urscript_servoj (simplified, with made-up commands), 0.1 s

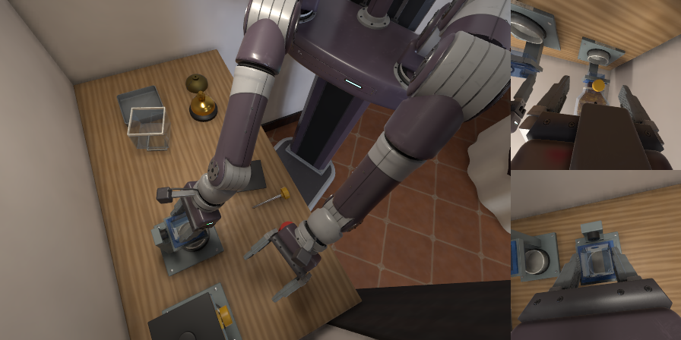R joints -22 61 32 34 136 -37 80, 667 -47 153, 50 -25 -83, -44 -90 1, 57. L joints 4 49 30 82 153 35 11, 632 172 157, 76 -21 -62, 26 96 0, 94. Torso joints 821. Base. Camera 703 151 757, -39 -23 -89, -62 78 7
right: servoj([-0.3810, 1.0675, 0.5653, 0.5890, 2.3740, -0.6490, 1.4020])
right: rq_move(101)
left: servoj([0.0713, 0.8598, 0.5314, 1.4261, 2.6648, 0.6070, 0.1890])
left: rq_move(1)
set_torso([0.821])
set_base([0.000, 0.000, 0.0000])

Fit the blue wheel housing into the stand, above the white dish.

right: servoj([-0.3803, 1.0709, 0.5614, 0.5880, 2.3764, -0.6507, 1.3983])
right: rq_move(55)
